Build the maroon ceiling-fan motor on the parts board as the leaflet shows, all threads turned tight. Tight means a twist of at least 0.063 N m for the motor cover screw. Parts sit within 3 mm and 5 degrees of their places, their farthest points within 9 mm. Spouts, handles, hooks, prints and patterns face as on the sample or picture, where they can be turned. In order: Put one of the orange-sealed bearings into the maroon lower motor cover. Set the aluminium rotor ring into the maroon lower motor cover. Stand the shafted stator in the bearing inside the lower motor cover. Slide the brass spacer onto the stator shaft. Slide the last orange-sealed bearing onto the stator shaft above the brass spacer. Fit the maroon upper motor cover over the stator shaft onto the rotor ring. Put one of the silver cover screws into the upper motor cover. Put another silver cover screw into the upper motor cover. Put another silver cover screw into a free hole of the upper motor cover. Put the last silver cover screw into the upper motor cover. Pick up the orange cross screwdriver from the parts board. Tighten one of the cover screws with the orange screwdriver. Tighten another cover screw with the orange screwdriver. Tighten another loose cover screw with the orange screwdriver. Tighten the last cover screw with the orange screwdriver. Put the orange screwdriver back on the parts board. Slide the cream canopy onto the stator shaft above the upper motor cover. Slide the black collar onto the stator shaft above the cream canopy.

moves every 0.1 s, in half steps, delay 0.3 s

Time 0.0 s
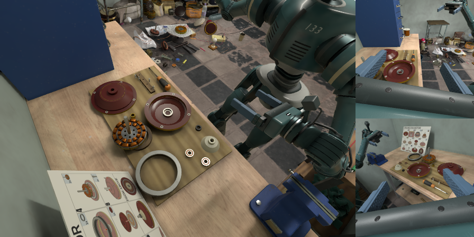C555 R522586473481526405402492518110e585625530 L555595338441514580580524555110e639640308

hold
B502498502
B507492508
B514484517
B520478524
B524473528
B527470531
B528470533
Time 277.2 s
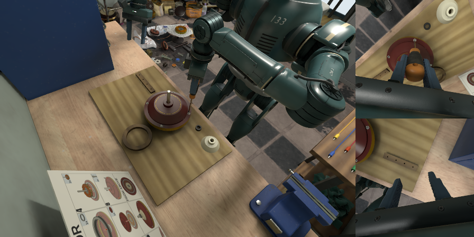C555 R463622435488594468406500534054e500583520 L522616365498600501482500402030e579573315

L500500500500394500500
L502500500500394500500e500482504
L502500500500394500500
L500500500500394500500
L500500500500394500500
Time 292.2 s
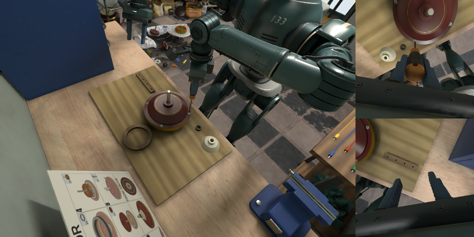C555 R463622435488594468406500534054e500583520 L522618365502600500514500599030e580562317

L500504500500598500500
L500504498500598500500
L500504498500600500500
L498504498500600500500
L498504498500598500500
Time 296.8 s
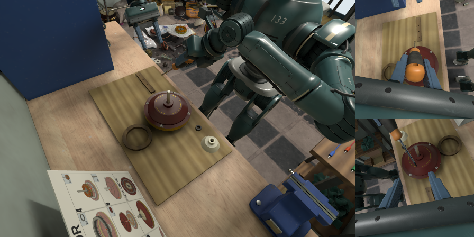C555 R485604401539573444414507449054e488585501 L509598375449576541585535540030e593574306

R525488466486470497500 L500504500543472494500
R523490468488476497500 L504504498531482495500
R521492470494488497500 L502502498516490498500
R517494473
R510496485
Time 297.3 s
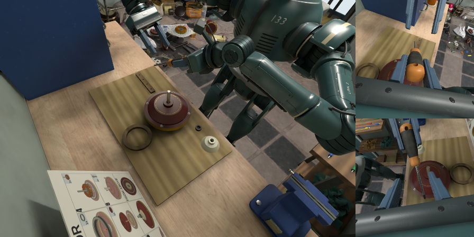C555 R493600390558563449434501425054e484587488 L507599377438558552567504574030e599583303

hold
R500500500
hold
R502502498
R509508493 L500500500500498500500
R515518485
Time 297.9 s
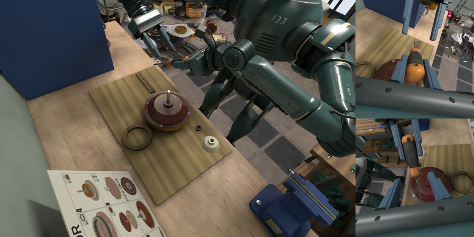C555 R496599386560562450436500423054e483588482 L507599377437556553565501576030e601585303

R522524482
R524524480
R520520484
R515516487
R509510493
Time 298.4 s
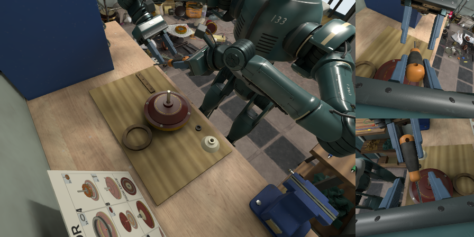C555 R500604383560562450436501423054e483589481 L507599377436557553564501577030e601584303

hold
hold
R500500500500500502460
R500500500500500500460
R500498500500500500461
hold
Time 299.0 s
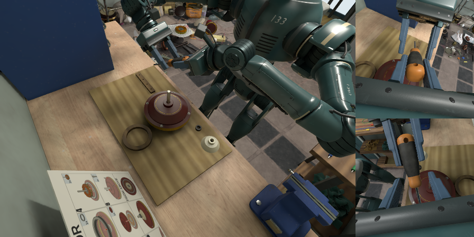C555 R503606380560562450436500423054e483591479 L507599377436557553564501577030e601584303

R500500500
hold
hold
hold
L500500500500500500518
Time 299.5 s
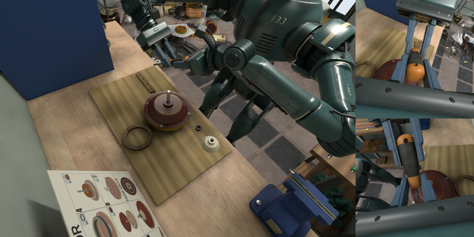C555 R503606380560562450436500423024e483591479 L507599377437557553564500577030e601584303

hold
hold
hold
hold
hold
L511492491500500500510
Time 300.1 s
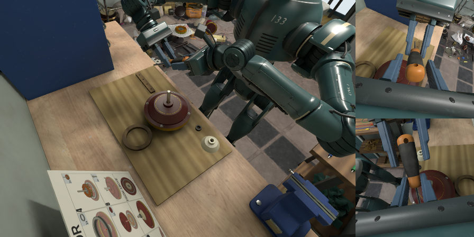C555 R503607380560562450436500423024e483591479 L507599377437557553564500577048e600584303

L522480482
L535468471
R500498502 L544462466e551484489
R497492510504502504500 L542464466e553482489
R494492522507504507500e500478518 L537468469
R486518541513508511500 L526476478
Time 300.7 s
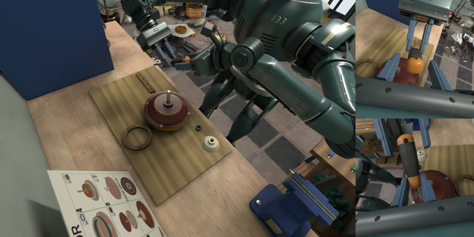C555 R503606380560562450436500423024e483591479 L512595373436557553564501577058e606583301

R480548556518512518500 L515484487
R480570562519512516500 L507494495
R478578562517510514500 L502498498
R480580562515508513500
R480580562515508513500
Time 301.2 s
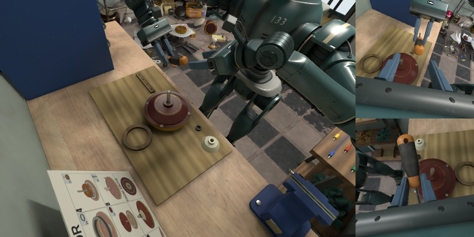C555 R500611389551572453431501427024e484588487 L521587366436556553564501577058e617580299

R480580562515510513500
R480582560517510516500
R480584558517510516500
R483584553517510516500
R486580543515508513500
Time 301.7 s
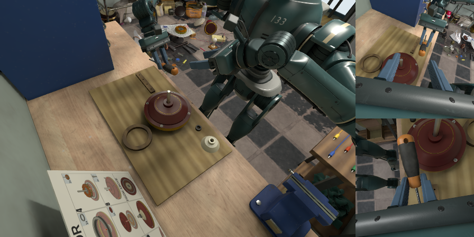C555 R494633406536584460425502434024e489591502 L521587366436557553564501577058e617580299

R489572529511506509500e505504509
R492556517508504505500e502504502
R495536508504504504500
R500520502
R500508500502500502500
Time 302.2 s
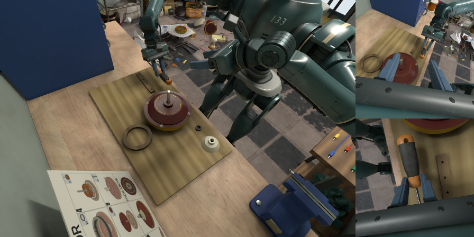C555 R490655419522593471419500441024e493593508 L521587366437557553564501577058e617580299

hold
hold
hold
R500504500
R500510500
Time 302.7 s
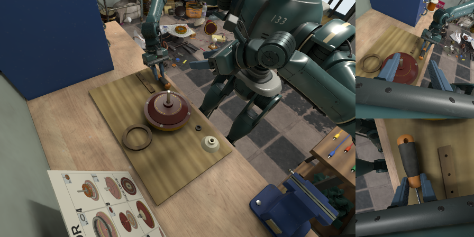C555 R489661421519594473419500442024e493594508 L521587366437557553564500577058e617580299

R502514500
R502512500500500500522
R500508500
hold
hold
hold
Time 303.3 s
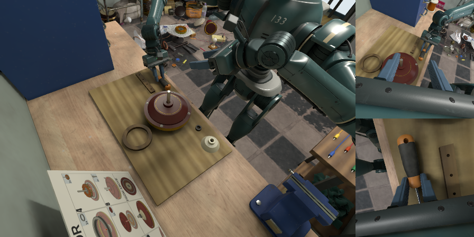C555 R490664421519594473419500442025e493595508 L521587366437557553564501577058e617580299

hold
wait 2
R500478500500502500500 L507484495
R504456496500504500500 L516470483498496496500
R526446480498510500500 L534470457495490489500
R548444462498516498500 L549480432494484483500
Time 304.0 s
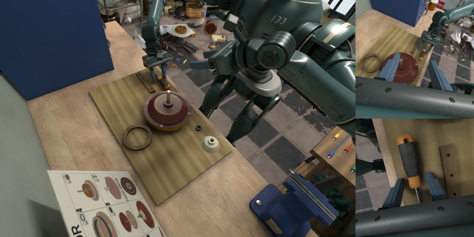C555 R490664421519594473419500442046e493596508 L521587366437557553564501577058e617580299

R566460446500518498500 L548500416492482481500
R574478439500518500500 L539522407490480479500
R575488433498518500500 L527540406490480479500
R573490431498518500500e474510419 L521550410492482479500
R569490426498516500500e475506407 L517556413492484481500
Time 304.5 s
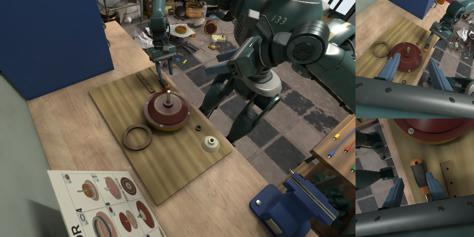C555 R499651413517594470413500451046e491593504 L531582352438566543555498583058e627576299

R566488424498516498506 L513558413492484483500
R562488422498518498500 L511560413492482483500
R556488417498518500500 L513560413492482481500
R553488415498518500500 L513558413492484481500
R549488412498518500500 L513558413492484483500
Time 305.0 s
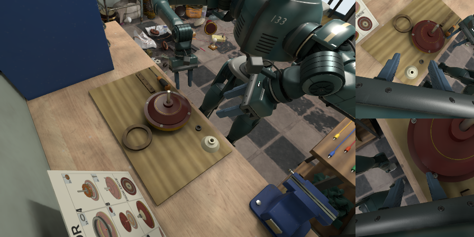C555 R519648393512593466406499466048e484596481 L536596327446579527540496592058e636579300

R545490408498518500500 L514560415492482481500
R541490406498518500500 L514556417492482481500
R535488405498516500500e536490401 L511550427492484483500e488498497
R531488405498516500500e539486411 L510540439493486485500
R527494404498518500500 L506528454495492491500
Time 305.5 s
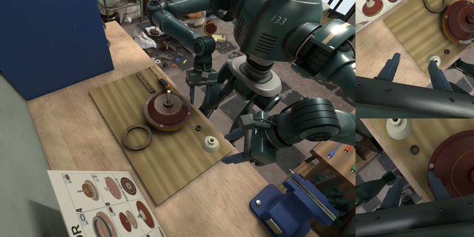C555 R533645368506593464401499483052e487599449 L540612302457589513523497597058e636582300

R523504406498518500500 L503520472
R518528423498518500500 L501510486
R511552447498516500500
R503552474498512500500
R499540492496508500500
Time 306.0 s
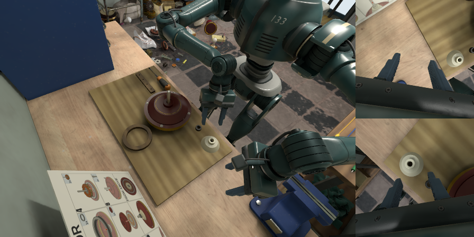C555 R542643342499593463400499500052e499597424 L542622287466594505513500599058e634582299

R498524498498504500500
R498510500
R500504500
hold
hold
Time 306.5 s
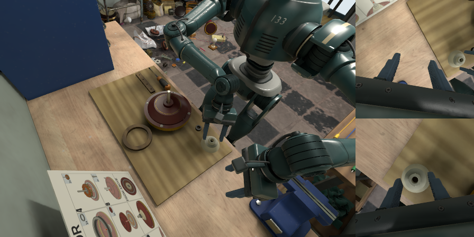C555 R544654334496592461401500510052e505602419 L542623286466594504513500599058e634582299

R502508502
R502514502
R502516500500502500500
R500514500
R502508500
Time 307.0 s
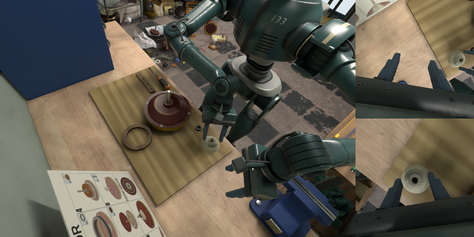C555 R544655334496592461401500510052e505603419 L542623286466594504513500599058e634582299

hold
hold
R500500500500500498473
hold
R498500500500500500500
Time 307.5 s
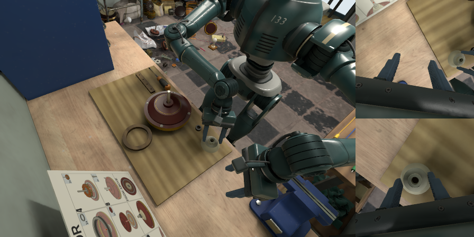C555 R544658334495592461401500511052e506604419 L542623286466594504513500599058e634582299

hold
hold
hold
R500500500500500500497
hold
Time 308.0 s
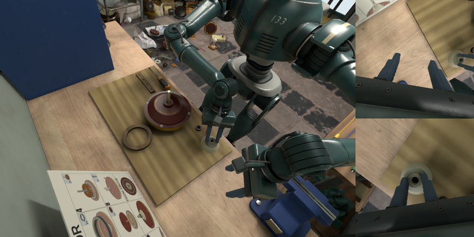C555 R544658334496592462401500511027e506604419 L542623286466594504513500599058e634582299

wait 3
R500480500
R500456500
R493430505
R487414511500502500500
R474410522
R463414531500502500500
R450424541
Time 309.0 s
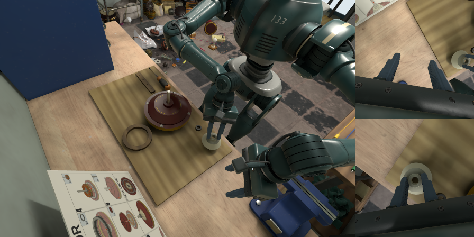C555 R544649335496592461401500511027e504600419 L542623286466594505513500599058e634582299

R441436548502502500500
R434450554502504500500
R430460557
R426462559500502500500
R426464559
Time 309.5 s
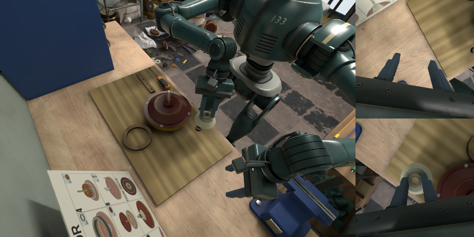C555 R532626344495592461401500513027e495589428 L542623286466594505513500599058e634582299

R426472559500502500500
R426484559
R437510550500502500500
R452536538502504500500
R472542521
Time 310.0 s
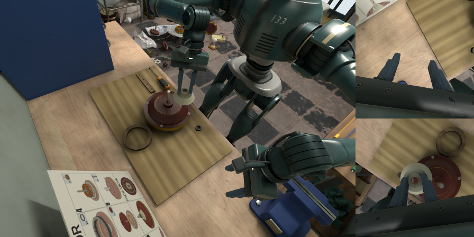C555 R512616361494592461401500515027e485586448 L542623286466594505513500599058e634582299

R489534507
R498522502
R500510500
R500504500
hold
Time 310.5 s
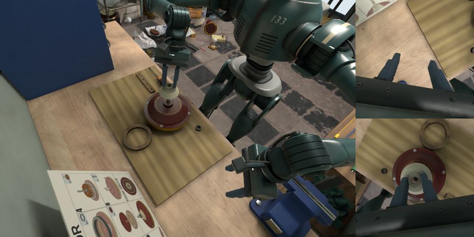C555 R501623370494592462401500517027e483590460 L542623286466594504513500599058e634582299

hold
hold
R500506498
R500512498
R500512500
R500508500
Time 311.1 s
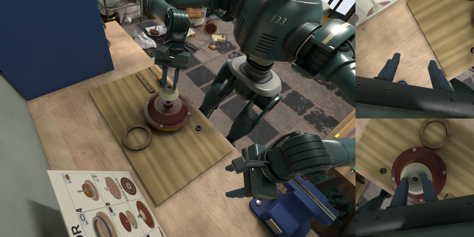C555 R501625370494592462401500517027e483591461 L542623286466594504513500599058e634582299

R500508500
R500508500
hold
hold
hold
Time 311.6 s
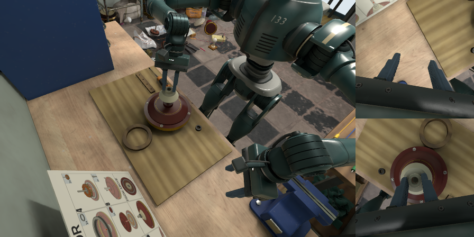C555 R501627369494592462401500517027e483592461 L542623286466594504513500599058e634582299

R500514500
R500530500
R500540500
R500542498
R500538500
